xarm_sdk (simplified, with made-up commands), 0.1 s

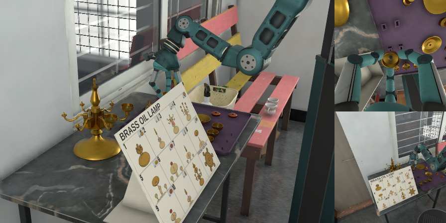R 401 -289 172, -2 5 -100, -100 -10 1, 36, tips 0 -25 152, 23 14 152, -23 13 152. Base. Camera 843 1061 718, -29 -87 -40, -95 30 3
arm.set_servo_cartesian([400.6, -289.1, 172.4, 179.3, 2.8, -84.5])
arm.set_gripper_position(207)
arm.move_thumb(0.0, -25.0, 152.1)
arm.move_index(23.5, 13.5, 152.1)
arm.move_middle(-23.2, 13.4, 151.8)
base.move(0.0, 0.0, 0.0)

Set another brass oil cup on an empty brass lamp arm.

arm.set_servo_cartesian([463.4, -306.9, 190.3, 179.8, 2.9, -94.5])
arm.set_gripper_position(123)
arm.move_thumb(0.0, -16.9, 149.2)
arm.move_index(13.2, 8.0, 147.9)
arm.move_middle(-12.9, 7.8, 147.4)
